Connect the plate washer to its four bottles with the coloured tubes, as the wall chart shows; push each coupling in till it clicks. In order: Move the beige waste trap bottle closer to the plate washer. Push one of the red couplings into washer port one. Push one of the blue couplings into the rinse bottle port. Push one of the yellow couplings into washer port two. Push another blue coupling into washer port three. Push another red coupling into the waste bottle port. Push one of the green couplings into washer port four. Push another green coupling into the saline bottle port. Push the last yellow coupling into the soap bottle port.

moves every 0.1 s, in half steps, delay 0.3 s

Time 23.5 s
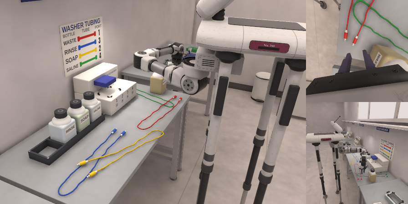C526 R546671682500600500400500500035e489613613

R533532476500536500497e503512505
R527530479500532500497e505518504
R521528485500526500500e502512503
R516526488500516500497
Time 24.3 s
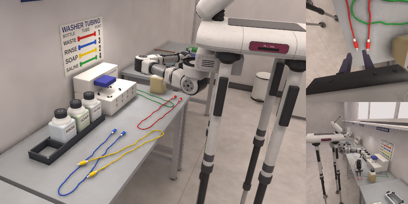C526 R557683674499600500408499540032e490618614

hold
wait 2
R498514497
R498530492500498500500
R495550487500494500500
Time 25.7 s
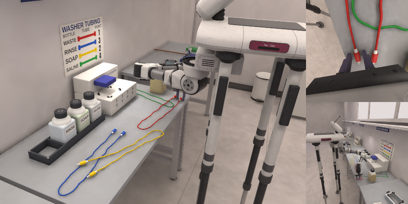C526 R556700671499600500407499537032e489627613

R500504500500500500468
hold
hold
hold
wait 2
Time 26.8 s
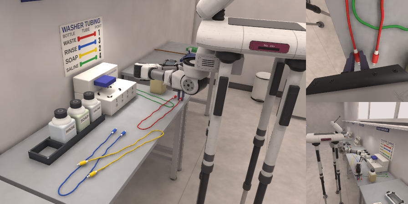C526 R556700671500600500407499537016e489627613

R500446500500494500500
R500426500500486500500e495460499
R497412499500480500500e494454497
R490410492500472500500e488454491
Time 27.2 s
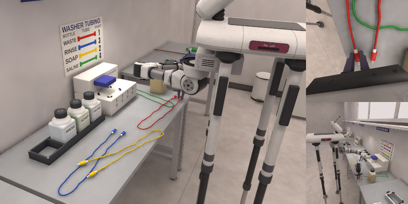C526 R556694671499600500406499535016e489625612

R478420485498466501500
R457440474500464500500
R440462461500464500500
R421482449499462498500e447484422
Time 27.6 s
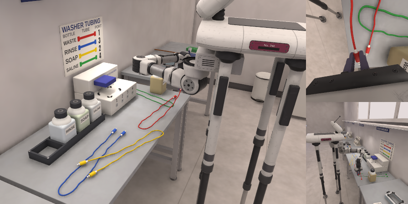C526 R553676670499600501401499516016e486615610

R411494443499462498500
R405500440498462501500
R406500439498464501500
R406500439498464501500
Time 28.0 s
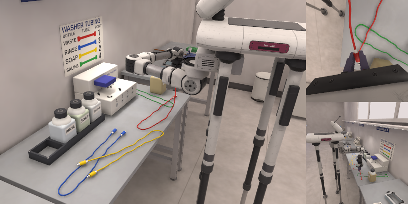C526 R538671660500600501401500489016e476612594

R406500439500462500500e470494393
R406500442500462500500
R407498441500462500500
R407498441498462501500
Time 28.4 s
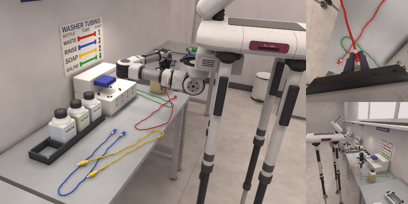C526 R518671647499600501407500462016e467612572

R406500439498464501500
R405500440500464500500e502494401
R405500440500462500500
R406500442500462500500
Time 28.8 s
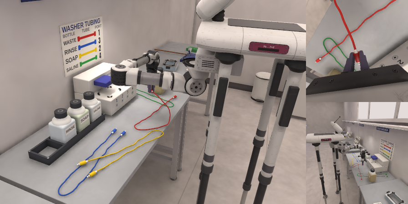C526 R498671634499600500421500438016e465613550

R407500441500464500500
R408500442498464501500
R415504446498466501500e516500440
R430508455500472500500e514498457
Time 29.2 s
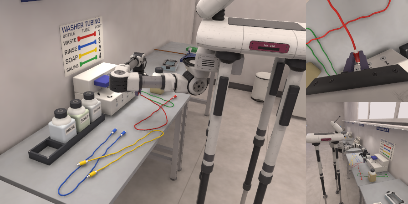C526 R478671621500600501441500419016e468613531

R448510466500478500500
R467510480500486500500
R483506491
R494504497499498503500
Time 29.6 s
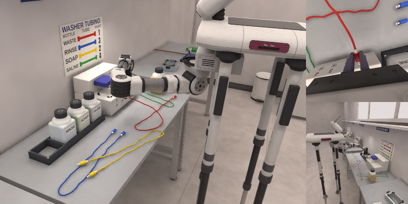C526 R463672611500600500459500409016e470614521

hold
R500500500500500500500
hold
hold
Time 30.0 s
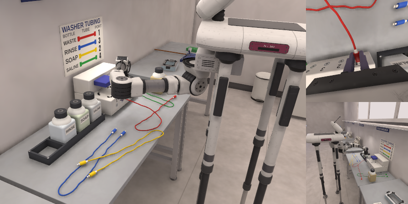C526 R461673610499600500462500407016e471614520

R499506503
R499514505499500498500
R498530508499502498500
R498542508499502498500
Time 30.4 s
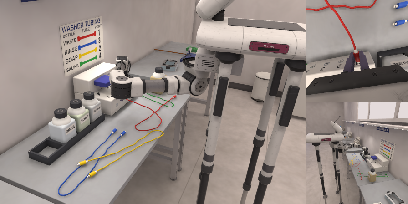C526 R461674610499600500462500407016e471614520

R499552505
R499552503e499520503
R500540500
R500524500
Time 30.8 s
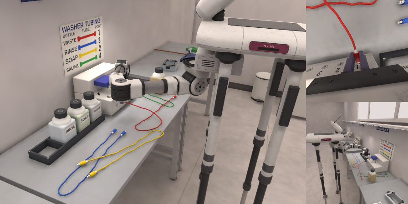C526 R461682611501600499462500408016e470619522

R500512500
hold
hold
hold
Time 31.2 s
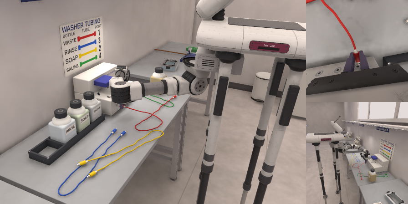C526 R461688611501600499462500408016e470621522

hold
R499502503
R498504508
R495504512502502499500
R494504513
R492502510
R490500506
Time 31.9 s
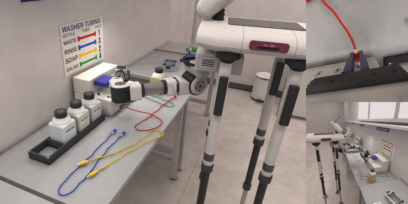C526 R460688612501600499461500408016e470622524

R485500506
R483500507
R482500508
R477500509
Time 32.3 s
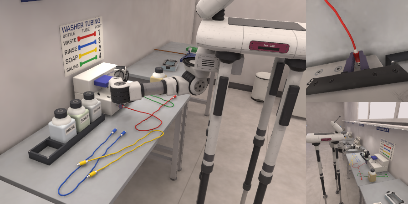C526 R458689614501600500461501408016e469622525

R477500509
R477502509
hold
hold
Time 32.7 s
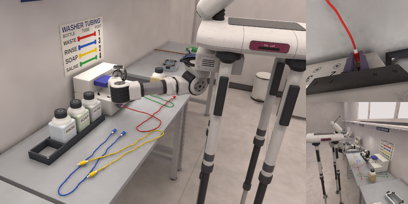C526 R455689616502600500461501408016e469623527

R490502503
R497502502
R498500501
hold
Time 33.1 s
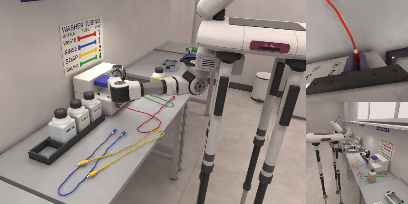C526 R455689616502600500461500408016e469623528

hold
hold
hold
R498500501500500500512
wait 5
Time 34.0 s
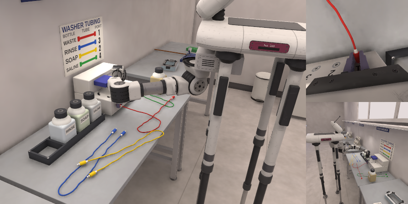C526 R455689616501600500461500408018e469623527

R500498500
R500492500
R500480500
R502468499e500476496
R501458497
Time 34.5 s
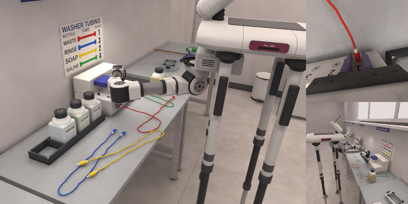C526 R455689616501600500461500408028e469623527

R501450495500502500500
R501452490501508502500
R500462479500514504500
R497476471504520507500
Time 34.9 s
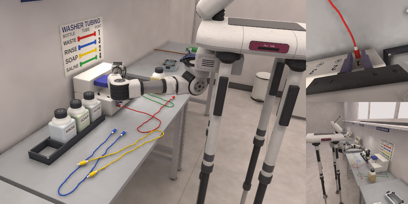C526 R455681615501600500461500408028e469618526

R496490461505528509500
R494500455505532509500e522498443
R493504453505534509500e526498441
R495504452508536509500e530506436
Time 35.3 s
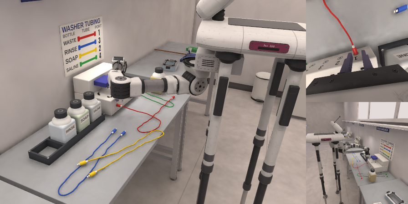C526 R455674611497600502450500413028e471615519

R495506452510536508500e534512436
R495504452510534508500
R496506454509534507500
R496504454509536507503
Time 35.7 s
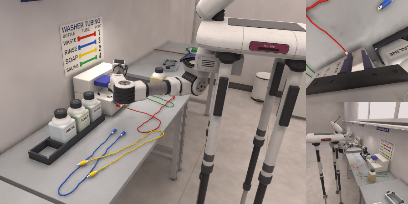C526 R454675601492599508430500429028e478616506

R496504454510536506500
R496504454510536506500
R496504454510536506500e553518444
R498504453512534505500e552518454
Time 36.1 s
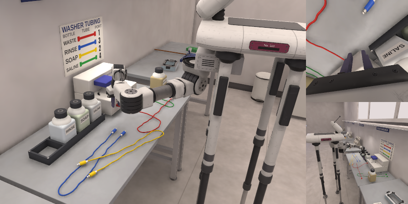C526 R453676591490598517414500450028e487620493

R498504453513534502500e553522455
R498506453511536503500e549524462
R498504453511536503500e549524465
R498504453513536502500e544522472
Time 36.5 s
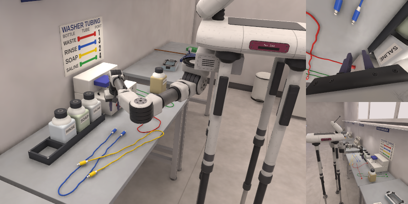C526 R452677579493595529403500476031e498625482

R500504452512536500500e540524477
R501504453512536500500e534522483
R500504452511536498500
R500506452512534497503
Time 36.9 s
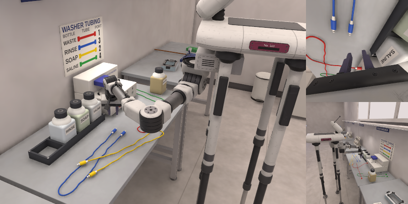C526 R452678570499593537400499499031e508630476

R501508453512534497500
R500510461510530497500
R500512468505524497500
R501512478503516498500
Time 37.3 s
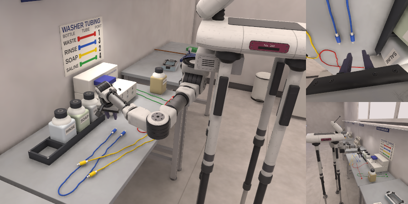C526 R452679560511589544403499525031e513635474

R502512487502508499500
R500510496500504500500
R499506498
hold
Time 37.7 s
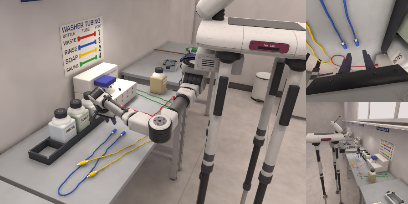C526 R452681554519587546408500539034e514637474

hold
hold
hold
R502514508500498500500
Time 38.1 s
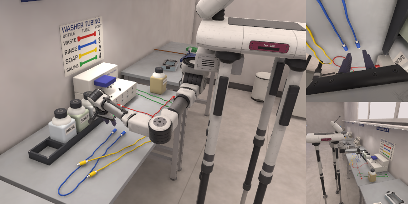C526 R452682554520587545409500540034e514638474

R505530516500496500500e503510501
R506550526502494499500e500522507
R507560531500492500500e501530509
R507558528500494500500e502528508
R506546518e502524508
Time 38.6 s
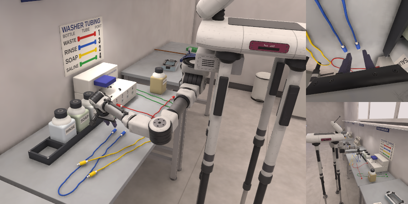C526 R453688557519587546408500538034e514640475

R503532510e503518505
R501522506e502512503
R502512503
hold
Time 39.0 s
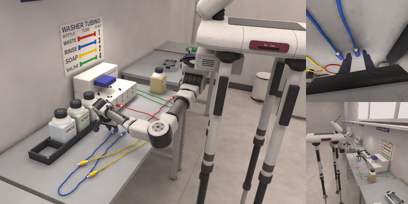C526 R454698561518587546407500536034e514645477

R500502500500500500467
hold
hold
hold
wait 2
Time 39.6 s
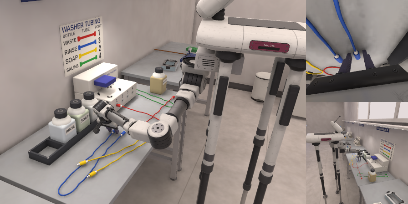C526 R454699561518587546407500536034e514646477

hold
hold
R500494500
R500486500
R499470498498500501500
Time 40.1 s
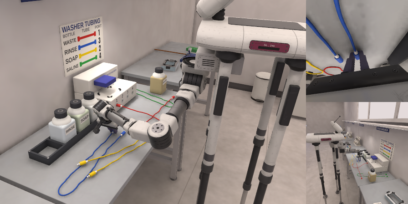C526 R454699561518587546407500536016e514646477

R498456497497504502500
R494446494490510503500
R489442490487514505500e471444498
R485444486482518508500
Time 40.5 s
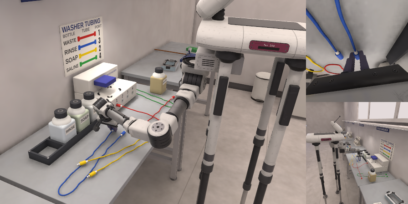C526 R454694561517588545407499537015e513643477

R483448482478524510500
R480448482476526514500
R479450480477526516500
R479450480477526516500
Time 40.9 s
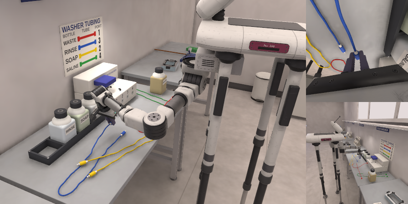C526 R451682558517593531413500549015e506631477

R477450481478526518500e480436509
R476448482479526519500
R477448481479526519500
R476446482482524520500
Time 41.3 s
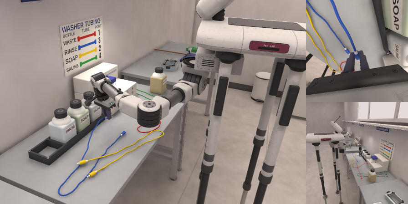C526 R447671554510599512424499564015e501619480

R476448482483524522500
R477448484483526522500
R474448483483526522500e507454500
R471452482484526523500e511458498
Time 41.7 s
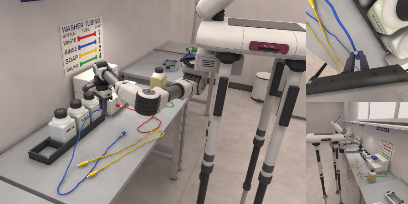C526 R441658550494600496439499579015e500609481

R467458480486526524500e515472494
R462468478487526526500e519484489
R455476475488526528500e521490488
R449486472490526527500e521500485
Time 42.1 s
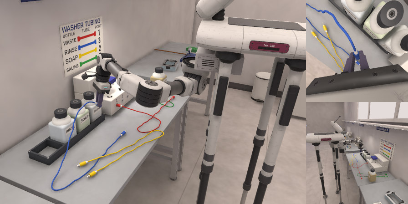C526 R436650546478597489453500588015e502601481

R445494470492524526500e522510482
R445498470493524527500e524516481
R445496470494526529500
R446494471496526528500
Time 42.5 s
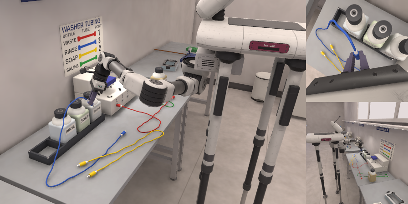C526 R425646540458590487470500596015e506600478

R446494471497526530500
R444492472498526529500
R445488474498526529500
R448484475501526530500
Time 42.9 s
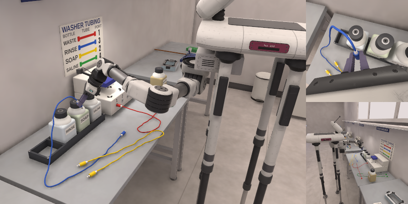C526 R414645534439579494489500599015e512606473

R450484474501526530500
R451486475503524529500
R455492478505522525500
R465498483505518520500
